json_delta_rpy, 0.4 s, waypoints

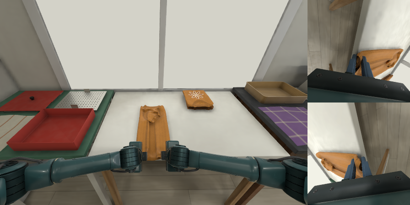R 490 -68 799, 58 7 -81, -82 2 -58, 17. L 488 67 796, 57 -4 -82, 82 2 57, 16. Base. Head 0 35. Camera 117 0 1357, 82 0 -57, 0 -100 0

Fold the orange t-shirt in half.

{"right": {"position": {"x": -5.1, "y": 0.0, "z": 1.4}, "grip": 0.07}, "left": {"position": {"x": -4.6, "y": -0.3, "z": 1.5}, "grip": 0.03}, "base": {"forward": 0.3, "left": 0.0, "turn_left": 0.0}}
